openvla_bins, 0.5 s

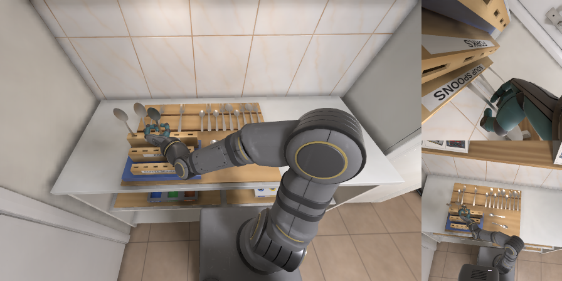R -183 -59 574, -10 -77 62, -99 9 -5, 7, tips 14 25 91, 15 54 92, 5 37 62. Base. Head -2 53. Camera 595, 0 -60 -80

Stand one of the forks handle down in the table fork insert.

128 143 116 128 128 128 21 128 128 128 128 128 128 128 128 128 128 128 128 128 128
